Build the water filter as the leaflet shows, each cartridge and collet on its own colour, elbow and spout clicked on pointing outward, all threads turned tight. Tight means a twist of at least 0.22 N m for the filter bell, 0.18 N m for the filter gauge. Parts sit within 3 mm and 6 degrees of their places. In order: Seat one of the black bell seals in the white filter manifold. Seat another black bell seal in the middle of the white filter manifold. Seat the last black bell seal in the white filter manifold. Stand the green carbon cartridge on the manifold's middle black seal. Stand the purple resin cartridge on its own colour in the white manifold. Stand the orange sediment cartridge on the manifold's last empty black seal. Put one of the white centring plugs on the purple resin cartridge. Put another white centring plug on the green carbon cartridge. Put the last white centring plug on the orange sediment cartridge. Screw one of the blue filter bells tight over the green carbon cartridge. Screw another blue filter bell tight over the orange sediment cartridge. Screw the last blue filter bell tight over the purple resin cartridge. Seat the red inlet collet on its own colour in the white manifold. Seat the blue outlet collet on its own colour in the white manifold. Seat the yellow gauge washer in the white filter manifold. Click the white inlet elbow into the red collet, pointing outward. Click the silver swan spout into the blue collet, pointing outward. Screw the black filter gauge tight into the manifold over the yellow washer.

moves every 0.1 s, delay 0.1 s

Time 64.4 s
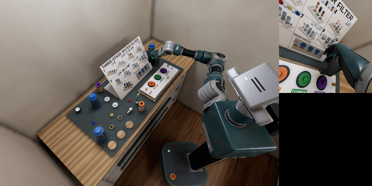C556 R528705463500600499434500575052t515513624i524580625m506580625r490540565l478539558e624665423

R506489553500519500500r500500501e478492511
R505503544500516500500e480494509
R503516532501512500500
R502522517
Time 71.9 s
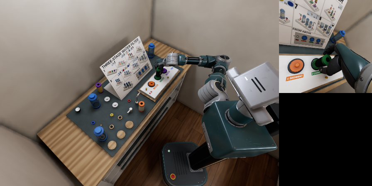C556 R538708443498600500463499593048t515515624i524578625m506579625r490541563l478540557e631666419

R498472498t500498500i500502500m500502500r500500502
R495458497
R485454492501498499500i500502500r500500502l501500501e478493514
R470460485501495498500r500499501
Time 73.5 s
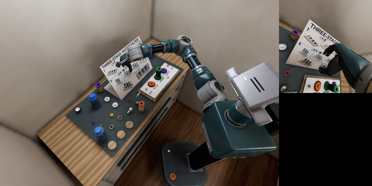C556 R478673416510599508438500578052t515513624i524580625m507580625r490540566l479539560e565641429

R448485479502492498500
R447484484503492498500
R446485491503492498500e457484471
R445485497503493498500
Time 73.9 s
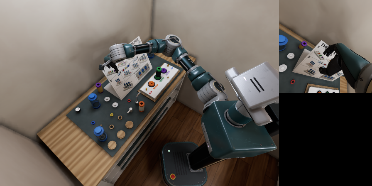C556 R456668409513598512430500571052t515513624i524580625m507580625r490540566l479539560e546634420

R444486503503493499500
R445491507503493499500
R450505510502494499500
R458523509502495500500
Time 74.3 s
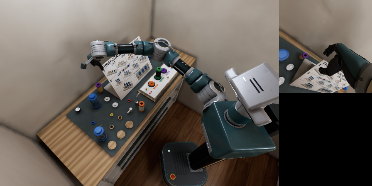C556 R434663410515597517423501564052t515513624i524580625m507580625r490540566l479539560e529629406

R472541507502496500500e479518479
R487552504e489522493
R497557502e498526502
R501559501e498527503
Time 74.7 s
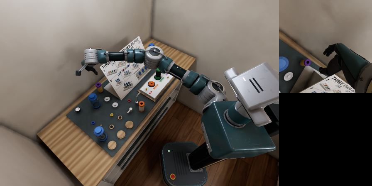C556 R423680412515597519420501560052t515513624i524580625m507580625r490540566l479539560e520634396

R501556500e497525500
R502552499
R502542498
R502529499
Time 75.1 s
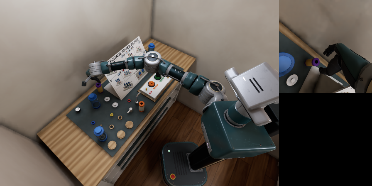C556 R423702413515597519420500560052t515513624i524580625m507580625r490540566l479539560e519644397

R501515499
hold
hold
hold
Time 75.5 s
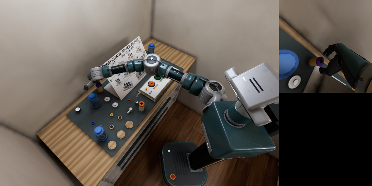C556 R423708413515597519420500560052t515513624i524580625m507580625r490540566l479539560e519648397

hold
hold
hold
R502499499
R503498499
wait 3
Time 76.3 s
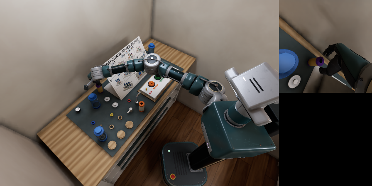C556 R424708413514597519420500560052t515513624i524580625m507580625r490540566l479539560e519648397

R503505501
R503512502
R503520502
R502523500t500503500i500497500m500497500
R502521499t500505500i500495500m500495500
